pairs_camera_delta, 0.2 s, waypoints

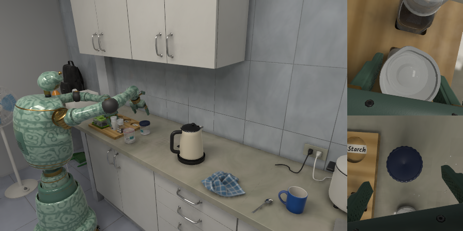R -245 -22 1764, 22 70 69, 90 12 -41, 106. L -485 69 1902, 33 94 8, -68 29 -67, 66. Base. Camera 818, -3 -93 -37

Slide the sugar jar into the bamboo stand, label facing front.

R: position x=+1 y=+15 z=+17 | L: position x=-11 y=-22 z=+2 rotation rx=-0.3 ry=+0.5 rz=-0.2 | base forward=-1 left=+0 turn_left=+0.0
